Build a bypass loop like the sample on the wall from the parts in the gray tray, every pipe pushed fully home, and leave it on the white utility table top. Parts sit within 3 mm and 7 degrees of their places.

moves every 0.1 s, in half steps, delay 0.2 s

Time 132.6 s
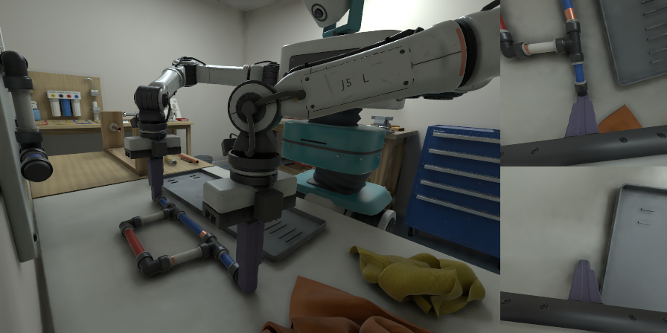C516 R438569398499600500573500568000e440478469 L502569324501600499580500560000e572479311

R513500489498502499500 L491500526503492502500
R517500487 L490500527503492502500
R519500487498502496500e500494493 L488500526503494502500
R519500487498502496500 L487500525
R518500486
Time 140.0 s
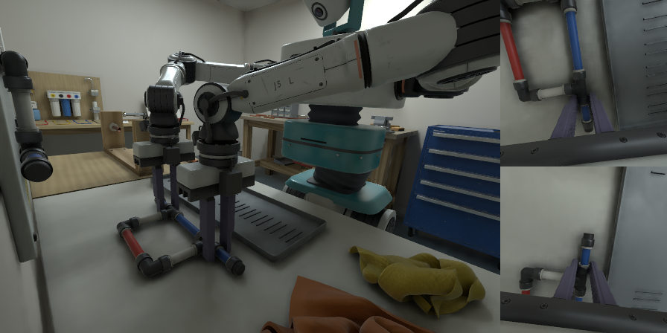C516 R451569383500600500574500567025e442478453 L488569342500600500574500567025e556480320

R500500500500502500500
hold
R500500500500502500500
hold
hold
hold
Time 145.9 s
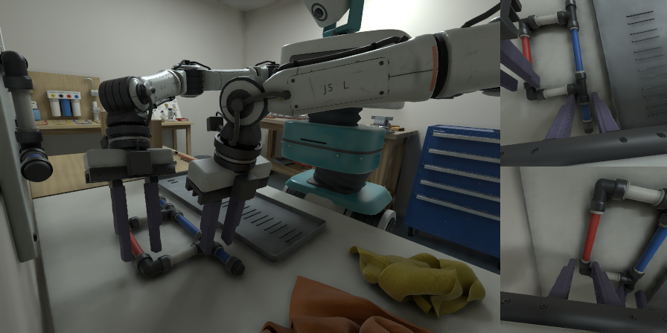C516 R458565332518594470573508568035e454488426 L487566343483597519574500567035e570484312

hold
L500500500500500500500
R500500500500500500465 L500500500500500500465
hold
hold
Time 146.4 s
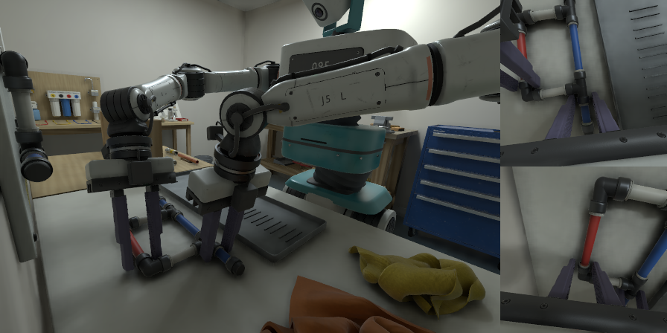C516 R458568332518594470573508568035e454490426 L487569343483597519574500567035e569485312

hold
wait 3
R500500503
hold
R499500504500502500500
R499500504500504500500
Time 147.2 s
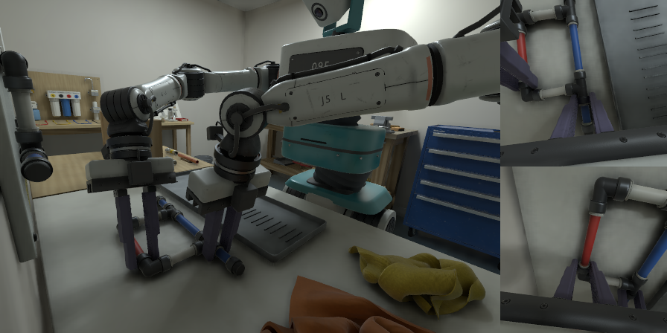C516 R458568333518594470573508568025e454490426 L487569343483597519574500567025e569485312

R499500504
R498500503500502500500 L498500499500502500500
hold
hold
hold
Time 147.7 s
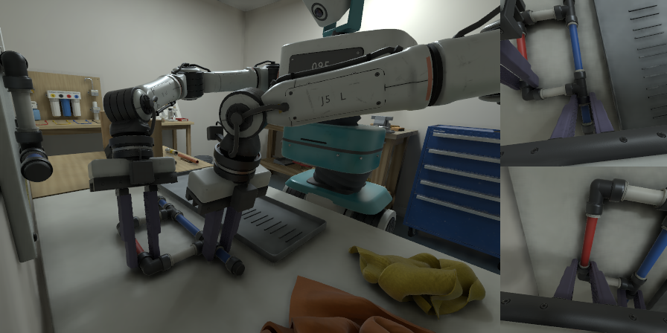C516 R458568333517594469575509566025e453489427 L487569343483597520575500566025e569485312

hold
hold
R500500503
hold
hold
R499500502500500500512 L500500500500498500512
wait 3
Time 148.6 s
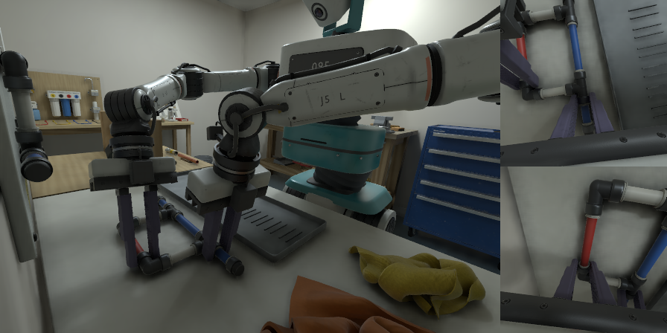C516 R458568333517593469575509566025e453489428 L487569343483597520575500566025e569485312

hold
hold
hold
hold
R500488500 L500490500
R499476502500500500463 L500476500498500499463
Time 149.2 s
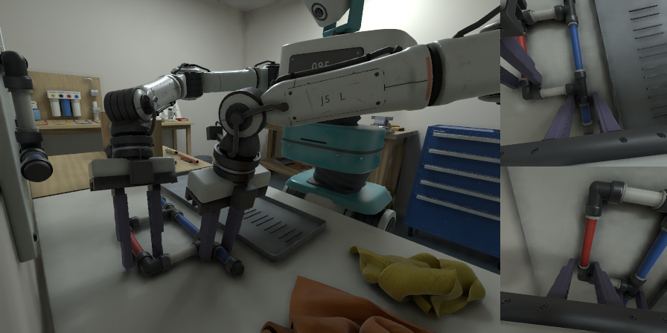C516 R457568334517594469575509566037e453489428 L487569343483597520575500566037e569485312

R495464511503500502500 L496462499
R490456527508500503500 L490456497497500498500
R477460555513500507500 L479460495493500493500
R464470580519500508500 L469466492488500489500
R457476597522500511500e478456544 L463474490485500487500
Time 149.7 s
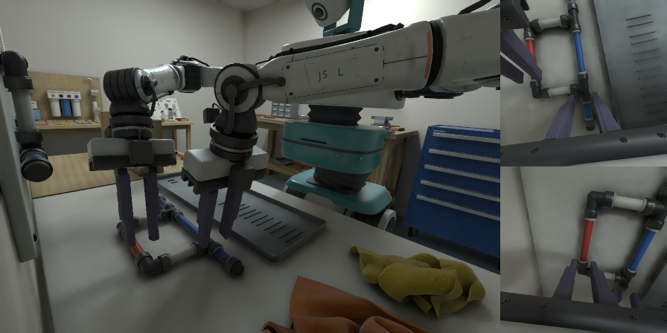C516 R455559340514596474574508566005e450483432 L484559342486598516575500567014e566480314

R454480605523502512500 L461476489485500487500e433476545
R455480603525502513500 L462478487485500487500e438478549
R458482596525500510500 L464480489485500489500e443486548
R468488571519500508500 L473488493490500493500e457492538
R482492546512500504500 L484492495494500495500e474496526
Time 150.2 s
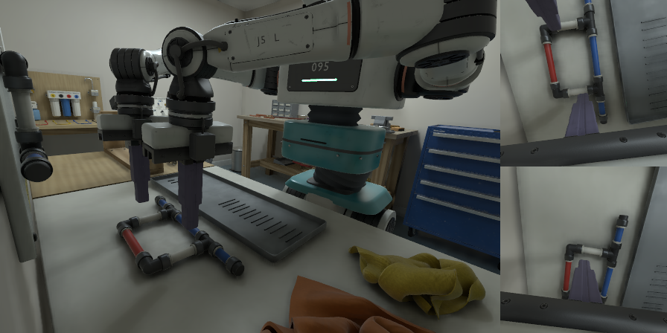C516 R444553365503600492575503567000e445473443 L475553340497600504575499566000e552475323

R492494521506500502500 L494494495
hold
hold
hold
L514506495
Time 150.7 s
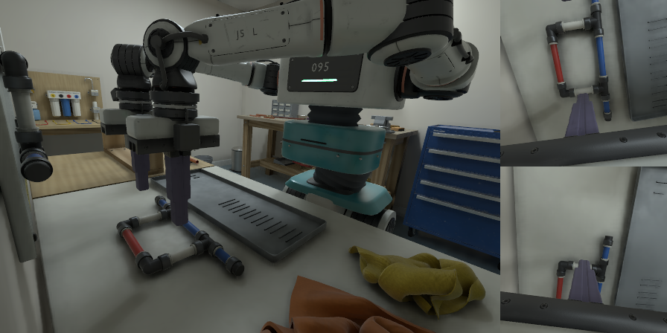C516 R440552374500600500575500567000e444471448 L472551339500600500575500566000e546474330

L534510487
L559518476
L581524467
L593528464e584498442
L592530465e578496453
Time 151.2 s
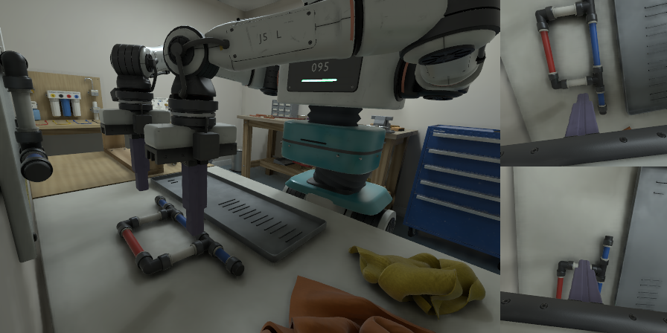C516 R440552374500600500575500567000e444471448 L481554335500600500575500566000e552474323

L574534472
L551538480
L525538489
L510536497
L501528498
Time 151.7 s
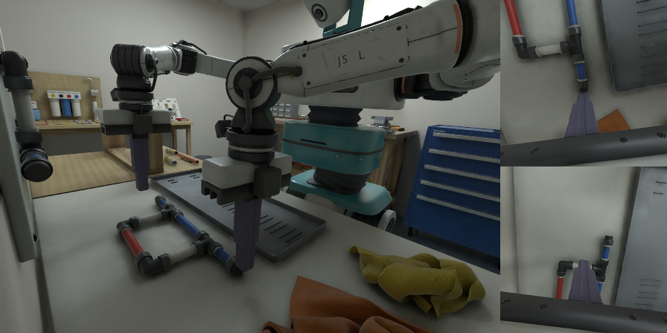C516 R440552374500600500575500567000e444471448 L501564327500600500575500567000e572476311

L500518500
L500508500
hold
hold
L497500500
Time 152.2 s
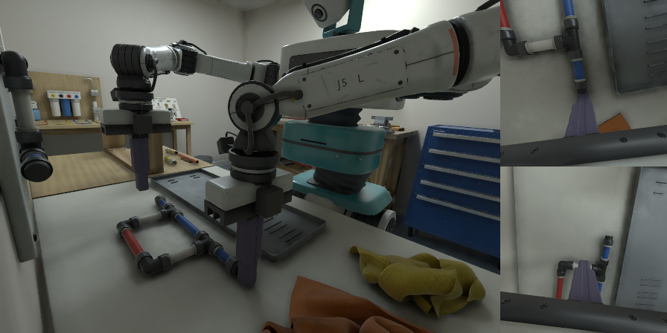C516 R440552374500600500575500567000e444471448 L502569327500600500575500566000e572479311

L496500502
L495500506
L495500506
L495500504
L496500502
L498500503
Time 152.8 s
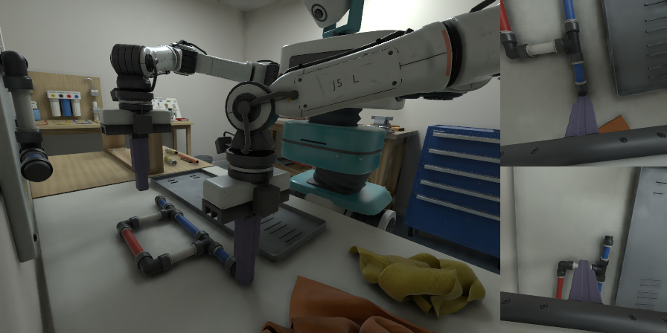C516 R440552374500600500575500567000e444471448 L501569328500600500575500566000e571479312

hold
hold
hold
L500488500
L500474500500500500540
L490454500500500500540
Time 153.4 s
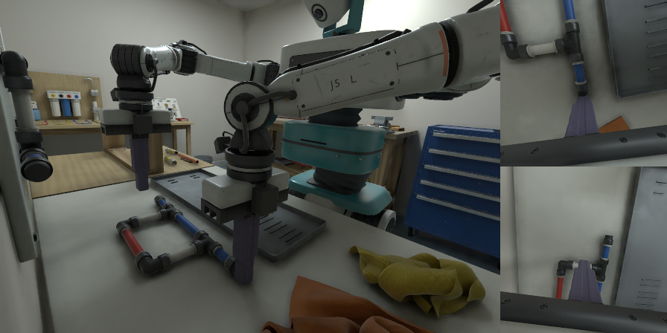C516 R440552374500600500575500567000e444471448 L500569328500600500575500566000e570479312

R499498502500500500540 L475440504500500500540e480468510
R494488505500500500540 L451432514500500500540
R490476510500500500540 L428432522500500500540
R489466512500500500540 L418436525500500500540
R488462513500500500540 L418440525500500500534
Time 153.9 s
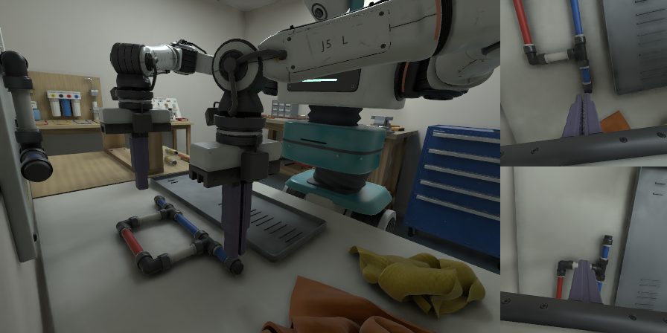C516 R439550375500600500575500567000e444469449 L492554330500600500575500566025e562472316

R489468512500500500540 L437454519
R493478507500500500530 L459470512
R498490503 L479486505
hold
hold
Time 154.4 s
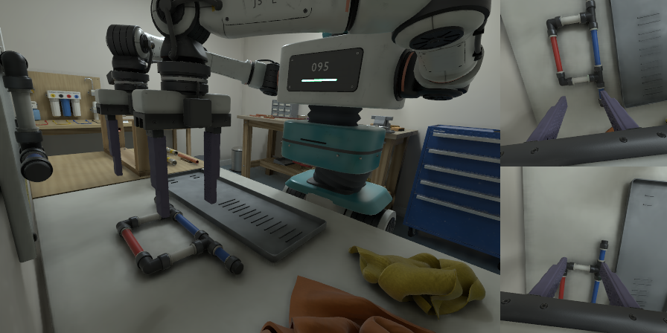C516 R437542377500600499575500567070e444467452 L476542335501600500575499566070e550470326

hold
hold
hold
hold
hold
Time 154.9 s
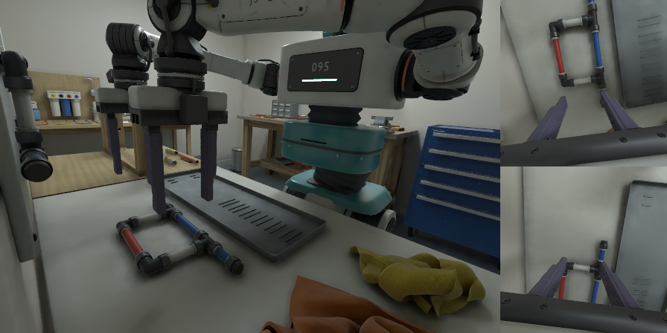C516 R437542377500600500575500567070e444467452 L475541335500600500575500566070e550469326

hold
hold
hold
hold
hold
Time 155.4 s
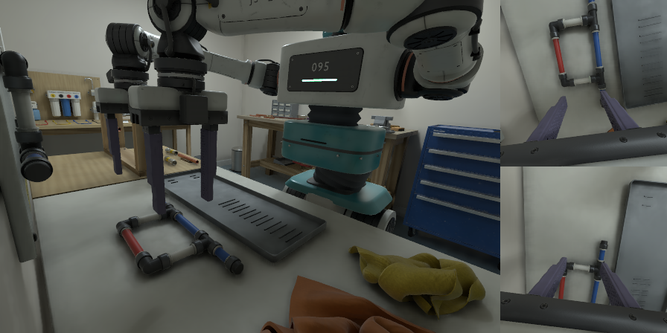C516 R437542377500600500575500567070e444467452 L475542335500600500575500566070e550469326

done
